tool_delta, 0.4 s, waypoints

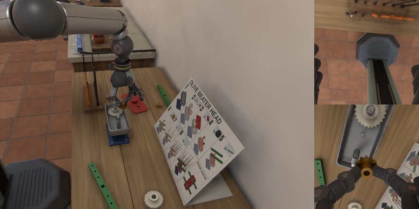R -97 541 746, -1 100 0, 77 1 64, 12, tips 0 -16 145, 23 78 145, 0 14 146, -23 78 145. L -396 387 1061, 0 100 0, 30 0 -95, 126, tips 0 76 145, 23 -74 147, 0 -74 147, -23 -74 147. Base. Camera 746, 4 59 81, 100 -8 0

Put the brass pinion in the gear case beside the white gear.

R535519542500500504488t500509497i500500500m500486494r500500500 L500500500
